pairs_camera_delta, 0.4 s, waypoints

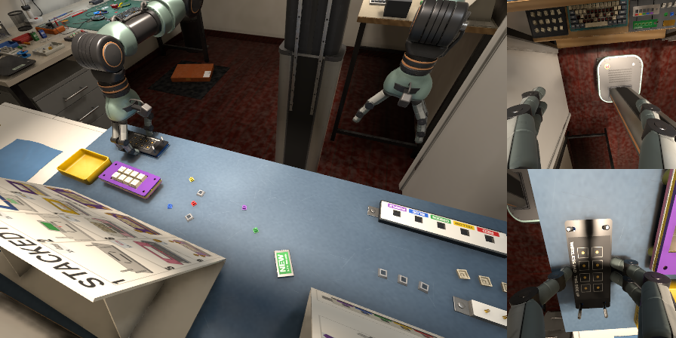R -305 -76 684, 3 68 73, -38 69 -62, 54, tips 0 -37 146, 12 35 147, -12 35 147. L 335 -108 631, 3 66 75, -87 -35 34, 126, tips 0 75 145, 12 -74 147, -12 -74 147. Base. Camera 471, -3 -67 -75

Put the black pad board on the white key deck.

R: position x=+0 y=-6 z=-6 grip=-15 thumb thumb_x=+0 thumb_y=+6 thumb_z=-1 index index_x=+0 index_y=-5 index_z=+0 middle middle_x=+0 middle_y=-4 middle_z=+0 | L: position x=+0 y=+0 z=+0 | base forward=+0 left=+0 turn_left=+0.0
